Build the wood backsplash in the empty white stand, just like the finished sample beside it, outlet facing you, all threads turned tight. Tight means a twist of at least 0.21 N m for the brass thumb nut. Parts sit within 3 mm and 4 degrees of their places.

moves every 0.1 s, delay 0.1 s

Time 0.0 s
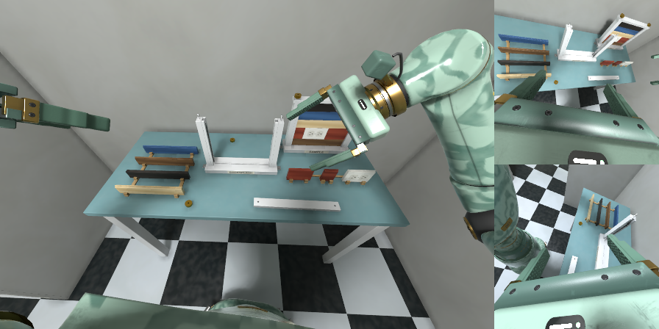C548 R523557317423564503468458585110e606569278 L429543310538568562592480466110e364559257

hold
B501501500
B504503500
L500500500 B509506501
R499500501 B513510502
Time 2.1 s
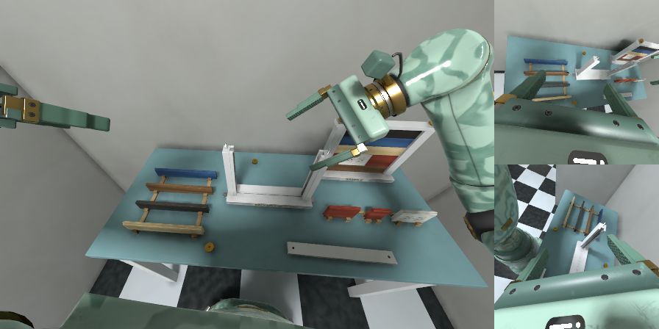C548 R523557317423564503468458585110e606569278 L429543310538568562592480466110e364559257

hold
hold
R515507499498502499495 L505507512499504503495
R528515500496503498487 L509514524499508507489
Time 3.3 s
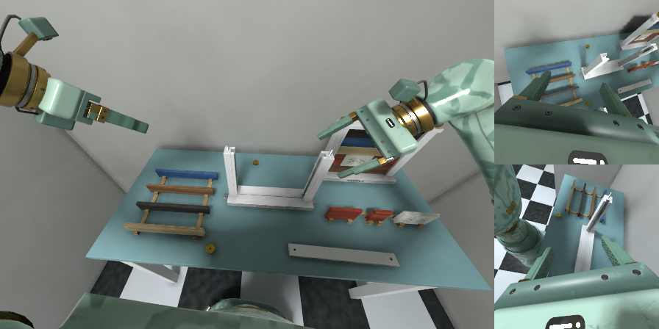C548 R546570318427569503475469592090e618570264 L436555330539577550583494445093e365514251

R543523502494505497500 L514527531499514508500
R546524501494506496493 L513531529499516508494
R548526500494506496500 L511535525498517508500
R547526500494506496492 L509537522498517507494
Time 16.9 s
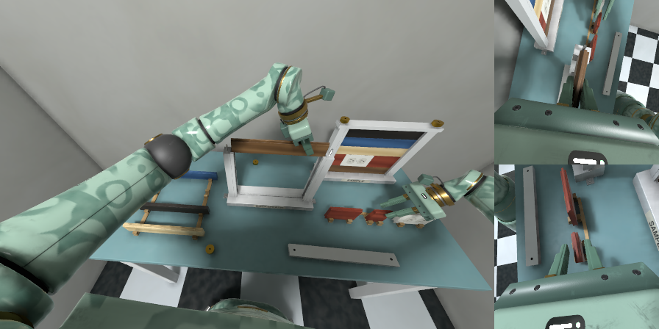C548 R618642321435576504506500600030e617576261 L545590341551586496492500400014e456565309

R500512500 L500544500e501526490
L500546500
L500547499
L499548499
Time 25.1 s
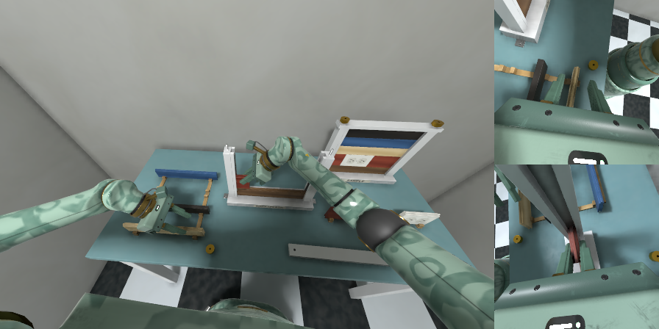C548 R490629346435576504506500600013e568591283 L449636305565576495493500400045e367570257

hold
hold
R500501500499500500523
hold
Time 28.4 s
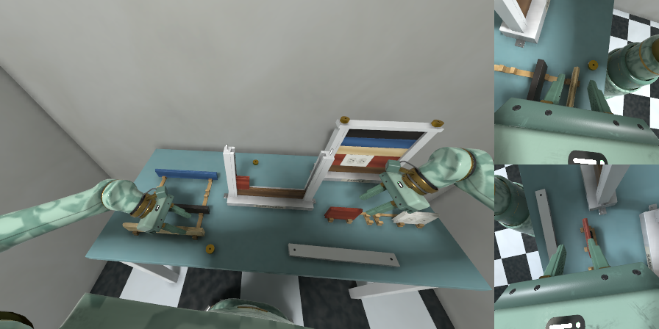C548 R594620316456590503507500600042e629566242 L449636305565576495493500400045e367570257

R555503503500500496500
R555504503500500496503
R556504504500500496500
R554505504500500496500
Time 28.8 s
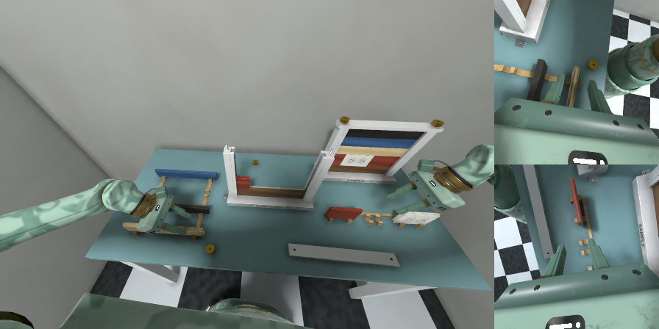C548 R619622317460592503506500600045e629563245 L449636305565576495493500400045e367570257

R550510504500500496500
R542517503499500496500
R524523502
R508525501
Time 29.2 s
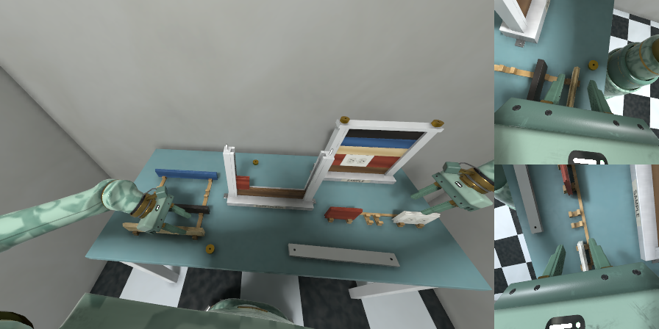C548 R639627319464593502507500600045e625564254 L449636305565576495493500400045e367570257

R501517501
hold
hold
hold
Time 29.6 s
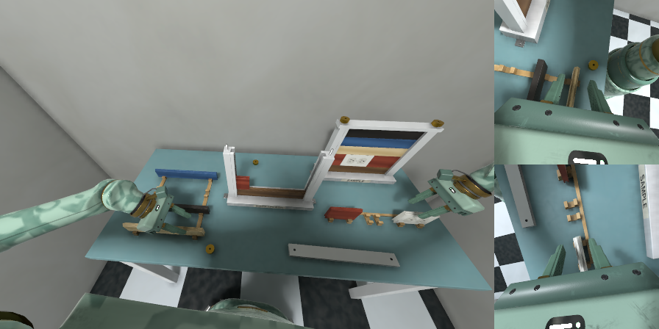C548 R640633319465594502506500600045e624566256 L449636305565576495493500400045e367570257

R499510499501500500497
R499520499
R500524500
R501523500500500499488
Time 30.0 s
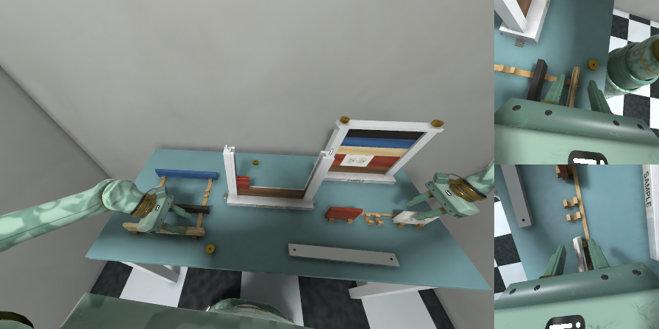C548 R640639319465594503506499600042e622569258 L449636305565576495493500400045e367570257

R500520500
R499517500
R500510500
hold
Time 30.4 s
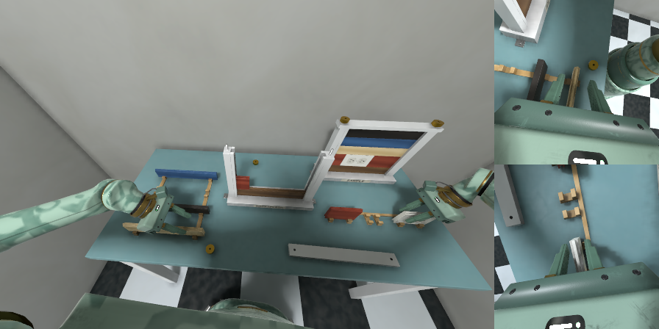C548 R639647319465594503506499600030e618572262 L449636305565576495493500400045e367570257

hold
R500499500500500500470
hold
hold
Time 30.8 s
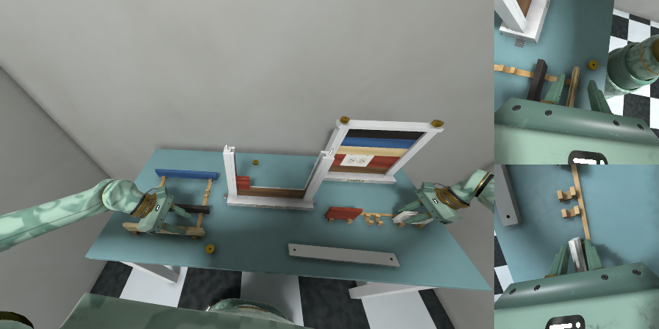C548 R640647319466594503506499600015e618572263 L449636305565576495493500400045e367570257

hold
hold
hold
R500484500
R498467500
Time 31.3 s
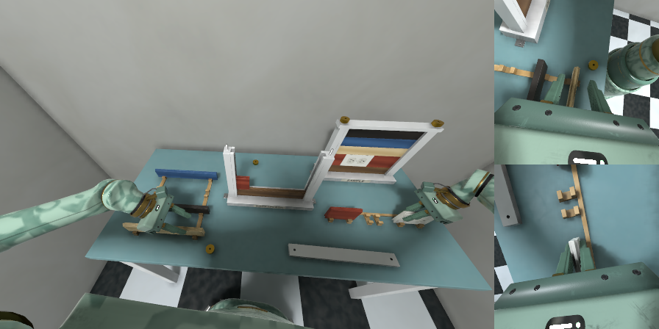C548 R640645319466594503506499600014e620571261 L449636305565576495493500400045e367570257

R489458498
R476457497e518488469
R463467496
R454479495
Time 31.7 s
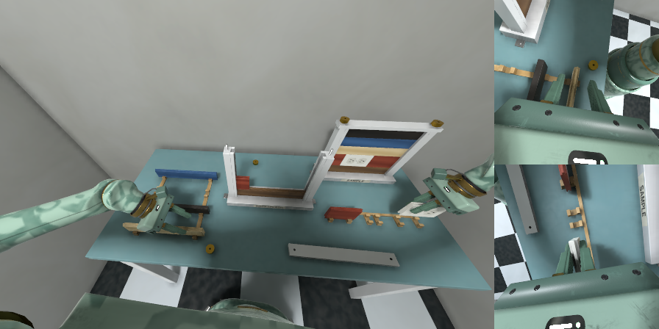C548 R630628319466594503506499600014e628565248 L449636305565576495493500400045e367570257

R448488495
R446492496
R446493496
R445493496
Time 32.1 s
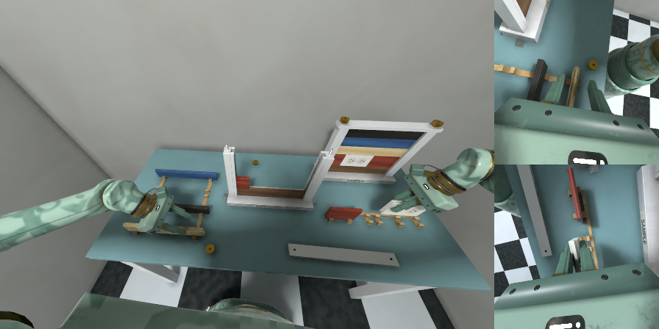C548 R607624316466594503506500600014e629565242 L449636305565576495493500400045e367570257

R446492496
R446493496
R447493496
R446493496
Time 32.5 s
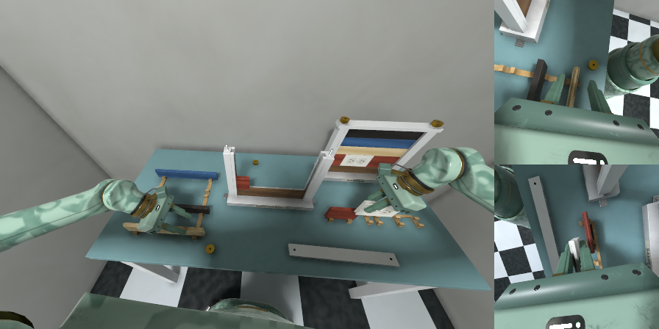C548 R583621314465594503506500600014e628569244 L449636305565576495493500400045e367570257

R446493496e488517516
R447493496
R447493496
R447492496
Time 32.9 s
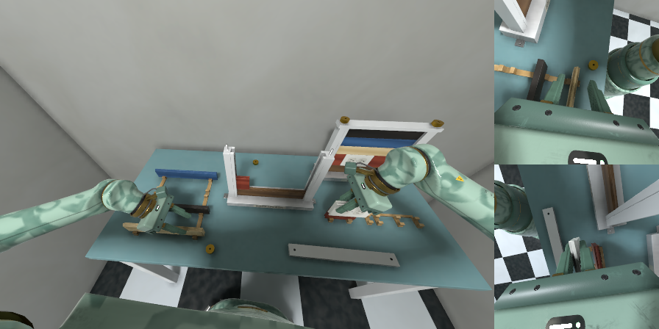C548 R559618312465594502506500600014e622575252 L449636305565576495493500400045e367570257

R447492497
R448493499
R447493504
R448493511e463510535
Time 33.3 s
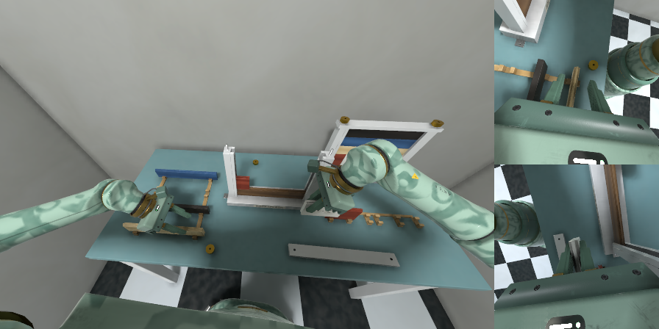C548 R536615312465594502506500600014e610580266 L449636305565576495493500400045e367570257

R452493519e460506535
R456493526e460500534
R460493534e462491534
R466495540e465484531
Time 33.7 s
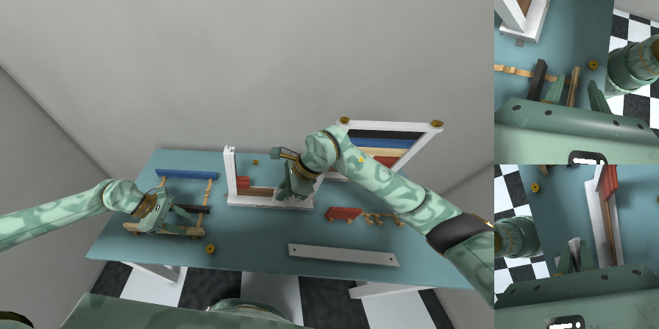C548 R516612323466594502506500600014e592580282 L449636305565576495493500400045e367570257

R472498544
R477503544
R482517537
R488529527
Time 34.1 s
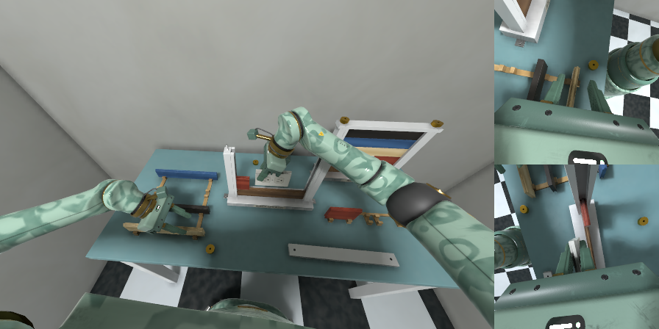C548 R505613339466594501506501600014e580575290 L449636305565576495493500400045e367570257

R495530515
R500525505
R502515501
hold
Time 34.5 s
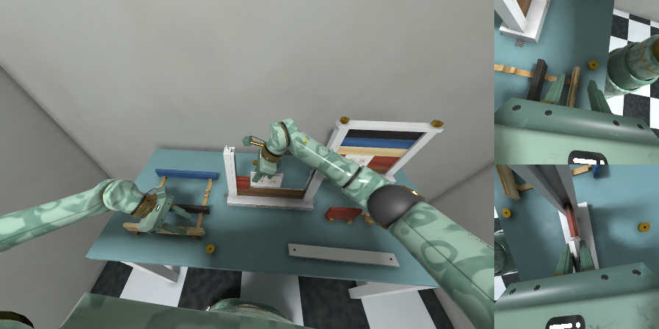C548 R502625345465594502506500600014e572579291 L449636305565576495493500400045e367570257

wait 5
R501500500
hold
hold
hold
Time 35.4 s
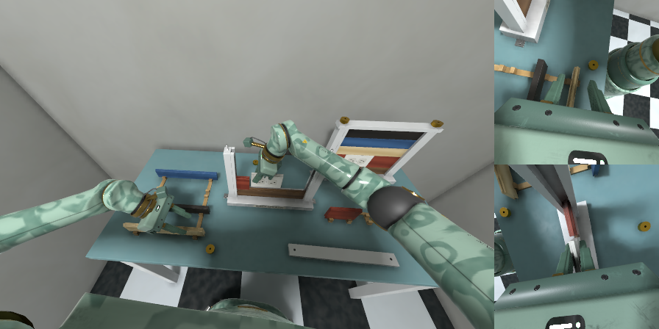C548 R503626345465594502506500600014e572579291 L449636305565576495493500400045e367570257

R498507499
R496514499
R497515499
R499511499
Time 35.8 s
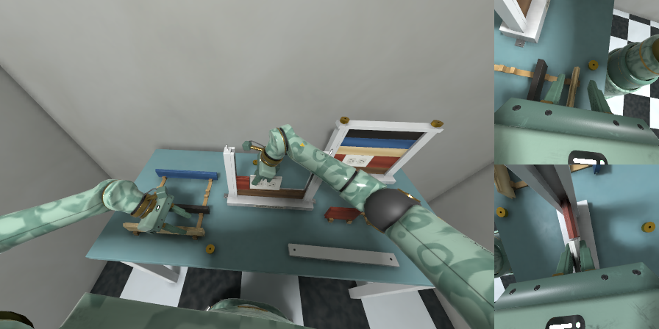C548 R502631345465594502506500600014e570581290 L449636305565576495493500400045e367570257

R500506499
Re497504499
hold
hold
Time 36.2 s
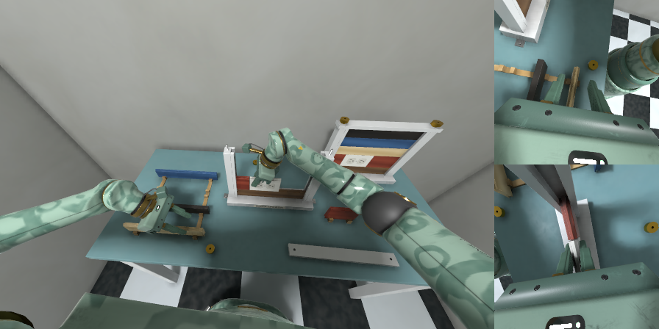C548 R502632345465594502506500600014e570582289 L449636305565576495493500400045e367570257

R500502500500500500523
hold
hold
hold
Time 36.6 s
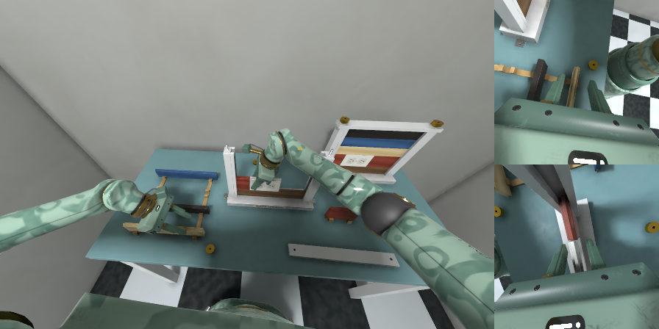C548 R502632345465594502506500600037e569582289 L449636305565576495493500400045e367570257

hold
hold
R500483499
R501467498
R508461490500500499500
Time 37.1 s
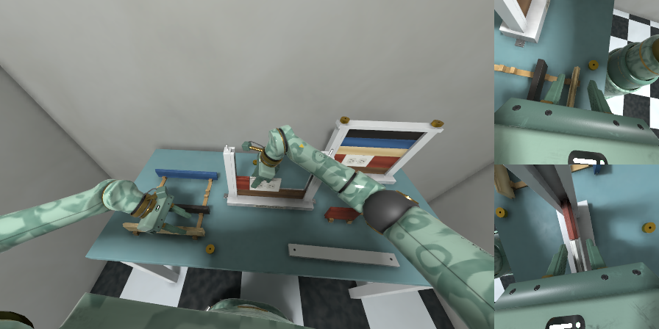C548 R502625344465594503506500600037e571579290 L449636305565576495493500400045e367570257

R516462480499500498500
R524475469499500497500
R531489461499500496503e538503484
R534497457499500496500
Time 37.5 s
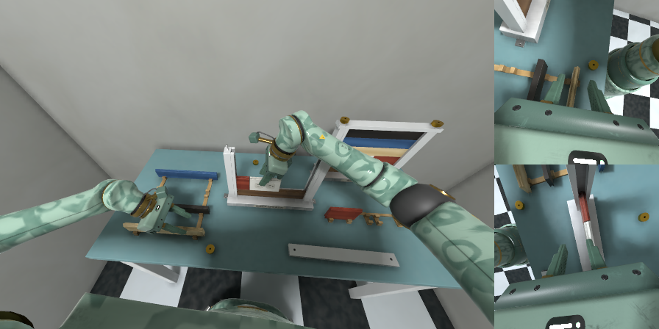C548 R512614332469595503506499600040e586576288 L449636305565576495493500400045e367570257

R535499457499500496500
R537499460499499496500
R541499463499499495500
R546498470499500495500
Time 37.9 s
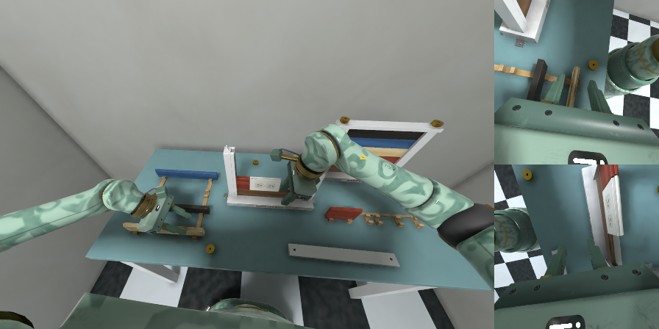C548 R529613315475597503506499600040e603575277 L449636305565576495493500400045e367570257

R550498478498500495503
R553498490498500494500e530486474
R554498502499500494500
R552498512499500495500
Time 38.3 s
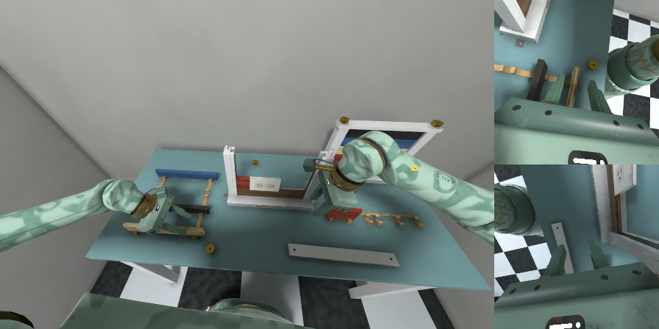C548 R551612311483599502506499600043e617569265 L449636305565576495493500400045e367570257

R550500519499500495500
R547509522499500496500
R542519522500500496503
R531533516
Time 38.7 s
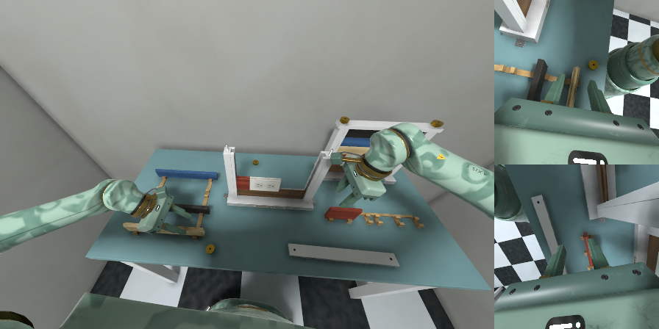C548 R572616320489599501506500600046e622565261 L449636305565576495493500400045e367570257

R518542509500500498500
R508539504
R501529501
R499516499
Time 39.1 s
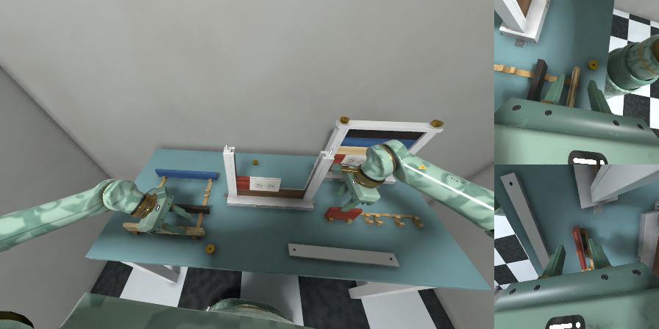C548 R577632323490600500506500600046e620570261 L449636305565576495493500400045e367570257

hold
hold
R500500500
R500502500500500500497
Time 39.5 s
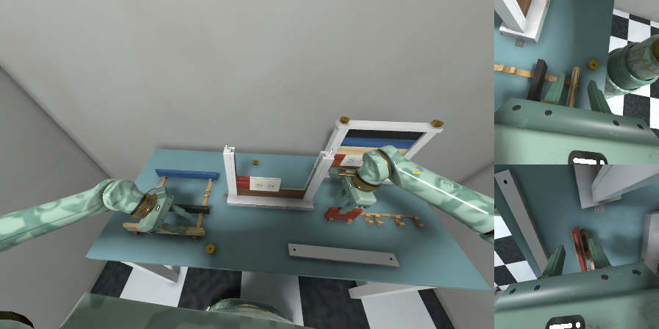C548 R577634323490600501506500600046e620571260 L449636305565576495493500400045e367570257

R500510500
R500518500501500500493
R500523500e494514498
R500523500500500500495
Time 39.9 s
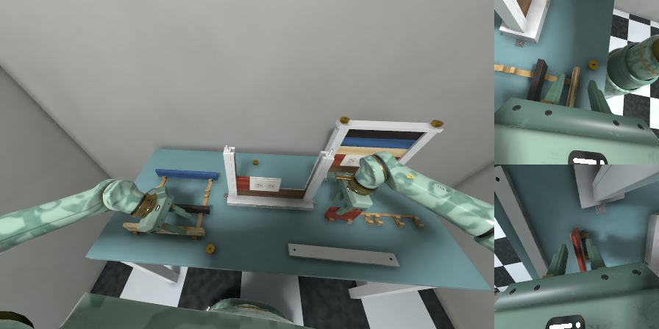C548 R576641323490600501506500600036e618575260 L449636305565576495493500400045e367570257

R500521500
R500517499
R500509499
hold
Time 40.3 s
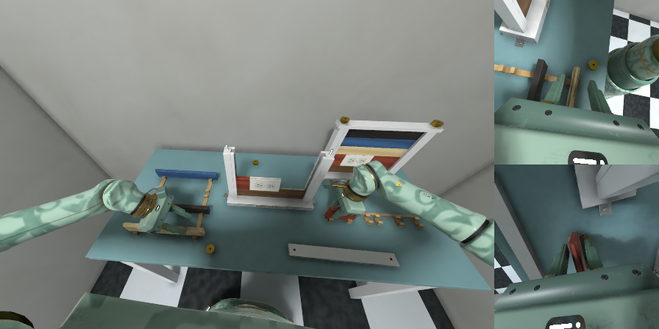C548 R576648323490600501506500600031e616578260 L449636305565576495493500400045e367570257

R500500500
R500500500500500500470
hold
hold
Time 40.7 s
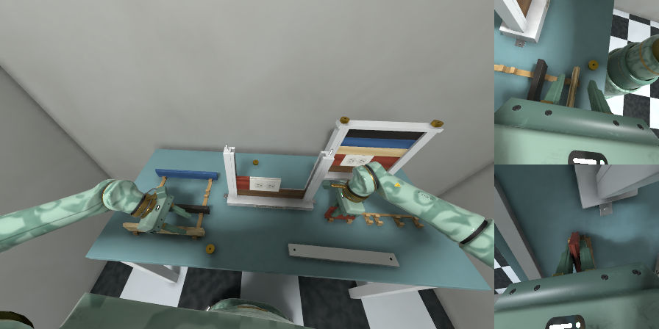C548 R576648323490600501506500600013e616578260 L449636305565576495493500400045e367570257

hold
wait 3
R500482500
R500465500
R500453499
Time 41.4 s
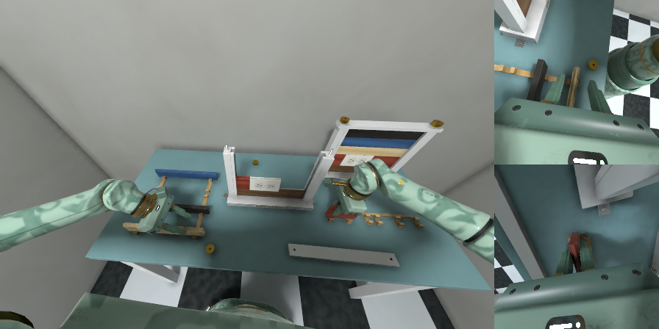C548 R576641323490600501506500600014e618575260 L449636305565576495493500400045e367570257

R500447499
R499444500
R497444500
R493445500
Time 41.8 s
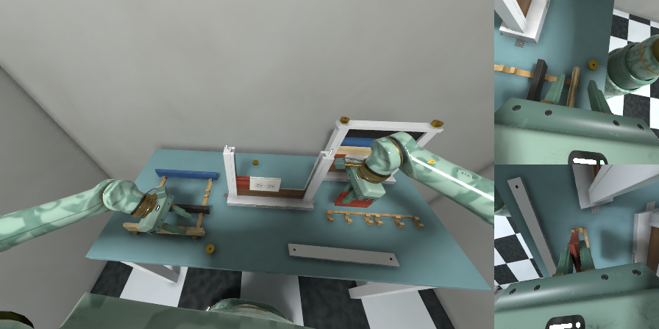C548 R576617323490600501506499600014e622564262 L449636305565576495493500400045e367570257

R489446500e499481512
R482448501
R475451502
R468456502
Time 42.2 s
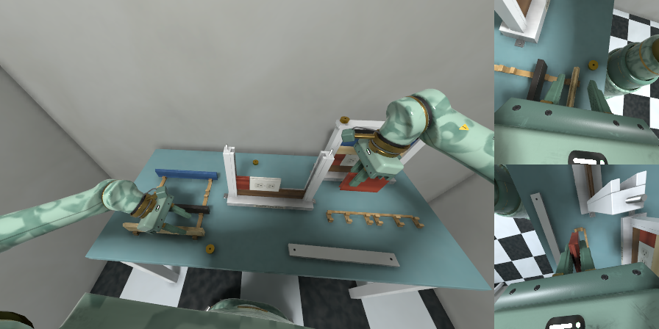C548 R568594323491600501506500600014e620555269 L449636305565576495493500400045e367570257

R462462502
R457467504
R454472508
R455475515
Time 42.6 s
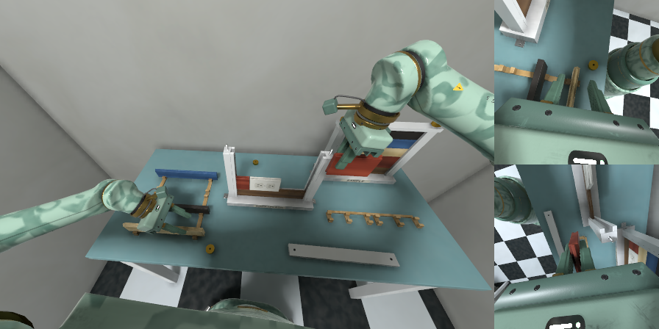C548 R550579325491600500506500600014e609547282 L449636305565576495493500400045e367570257

R458477523
R465480533e460485527
R473485538e460487523
R485499529
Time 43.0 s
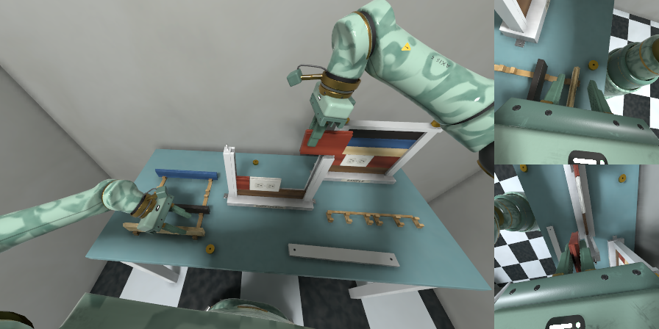C548 R534571338491600499506501600014e592540294 L449636305565576495493500400045e367570257

R494509517
R500509507
hold
hold
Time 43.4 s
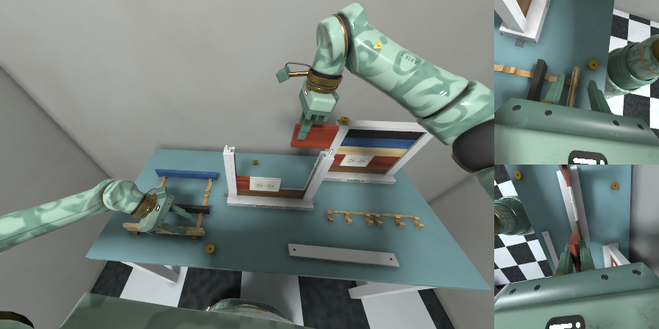C548 R532573343491600501506500600014e588541295 L449636305565576495493500400045e367570257

hold
R500510500 L500510500
R500521500 L500520500500500500491
R500524499 L500523499
R500523499 L500522500500500500495
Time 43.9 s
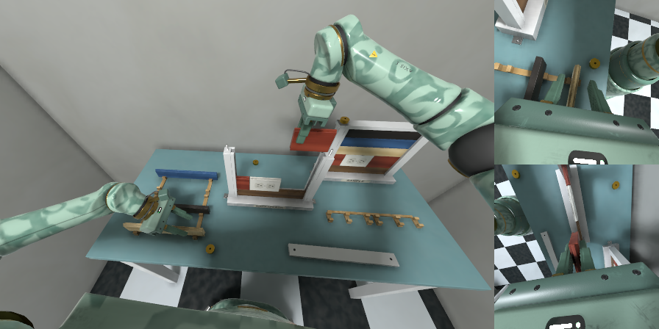C548 R532578343491600501506500600014e589544295 L449641305565576495493500400035e368573257

R500529499 L500520500
R500538499 L500517499
R500544500 L500510499
R500546500
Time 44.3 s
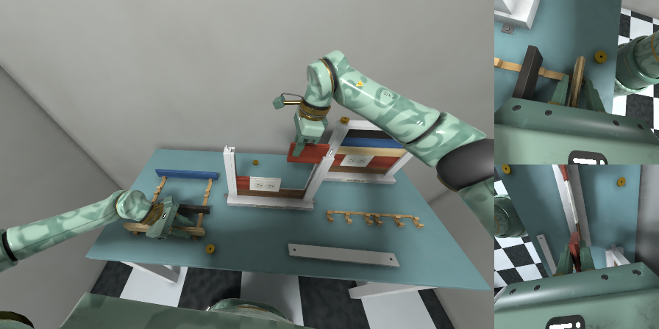C548 R532595343491600500506500600014e590556293 L449650305565575495493499400030e371579257

R500547499
R500547499
R500547500
R500545500
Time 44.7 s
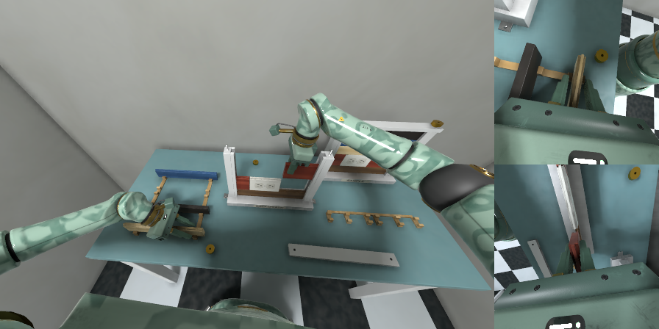C548 R532613343491600500506500600014e589565291 L449650305565576495493500400030e371579257

R500536499
R499526499e498507498 L500500500
R500517500
R500512500
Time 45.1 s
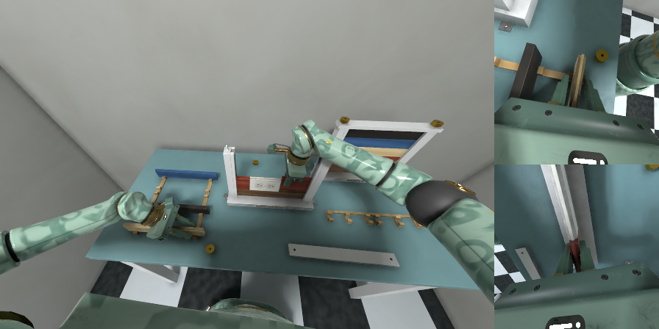C548 R532631343491600501506500600014e587572289 L449650305565576495493500400030e371579257

R500506499
hold
hold
hold
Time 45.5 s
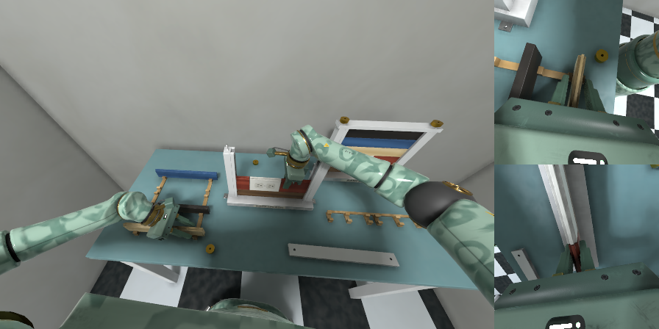C548 R532632343490600501506500600014e587573289 L449650305565576495493500400030e371579257

hold
R500502499500500500523 L500499500500500500470
hold
hold
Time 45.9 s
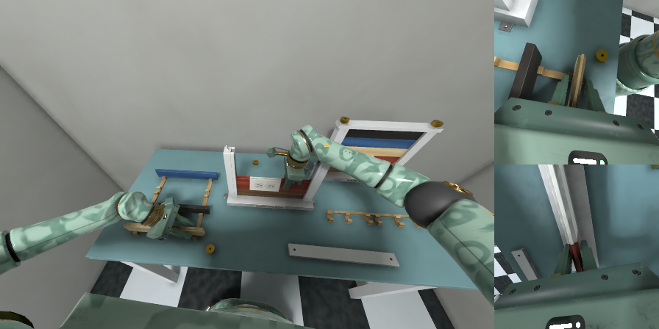C548 R532633343490600501506500600037e587573289 L449650305565576495493500400013e371579257

R500499500
hold
hold
R500484500 L501484499
R500468499 L504468500
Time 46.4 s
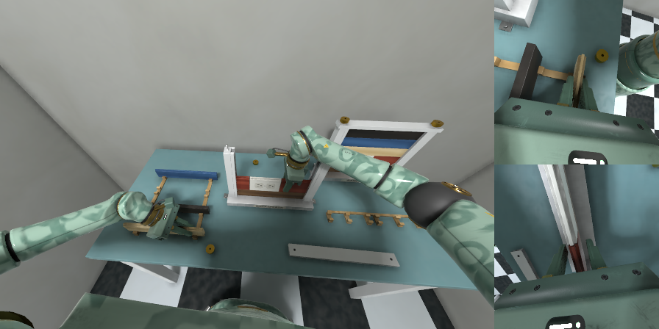C548 R532630343490600501506500600037e587572289 L449648305565576495494500400014e370577257

R500457498 L515461501500500500500
R501451497 L528460501
R502449494500500501500 L537462502
R502451488500500503505 L542465502
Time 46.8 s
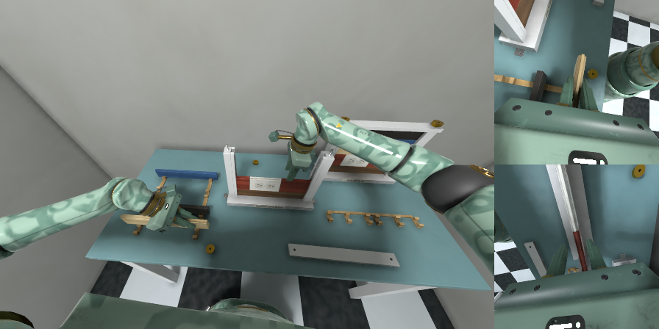C548 R532610342490599501506499600037e592560291 L460631306565576495493499400014e371575261

R505458478500500506500e522489491 L543467502
R507469467500500509505 L542467503
R512489460500500511500 L543467503
R517508457500500512505 L543467504
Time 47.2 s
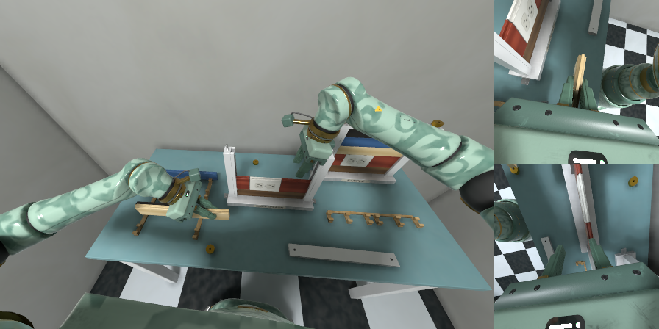C548 R535597331480598502506499600046e600558287 L476618307565576495493499400014e377580270

R521518460500501513500 L542468507
R525522463500501513505 L542468510
R529524466501500513500 L542468513e542501536
R531524468501500513505 L541468515
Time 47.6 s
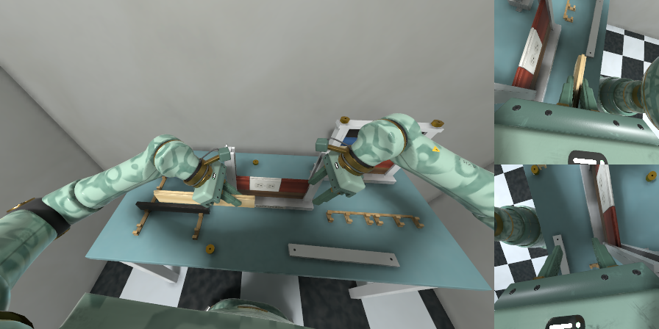C548 R547606312459591504507499600057e621569260 L497602311565576495493499400014e397583290

R531524470500500513500 L540469517
R531524472500500513505 L539471520
R532524472501500512500 L539471523
R532524472501500512504 L538471524
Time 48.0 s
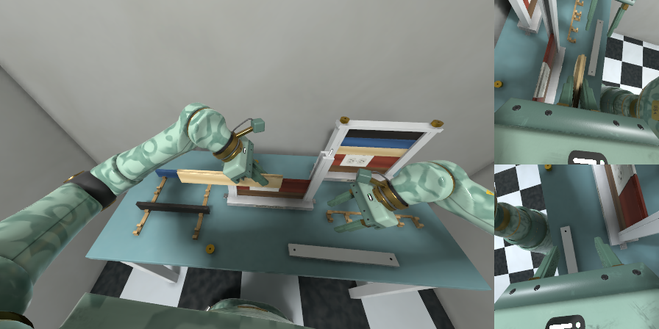C548 R561617300442581505508499600067e631565235 L515589320565576494492499400014e416577303

R530526474500500512500 L538471524
R527529478500501510500 L537472524
R519534483500501507500 L537472526
R512538489500500505500 L537472526
